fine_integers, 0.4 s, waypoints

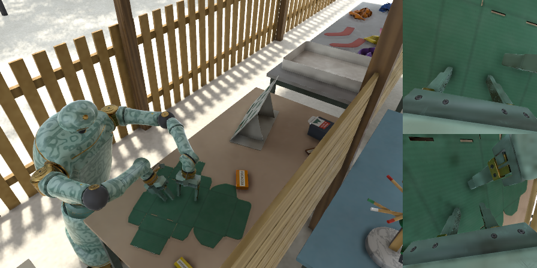R 577 -17 31, 57 0 -82, 82 0 57, 44. L 655 35 17, 1 -27 -96, -100 -1 0, 79. Base. Camera 1064 -775 1178, -28 71 -65, 94 35 -3
57681,-1670,3118,18751,18806,5878,4406,65478,3464,1680,20916,-20651,2862,7918,0,0,0

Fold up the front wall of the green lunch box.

50791,469,4172,20181,20239,3827,4409,65412,3479,41,20922,-20698,2805,8000,-3,-7,-3
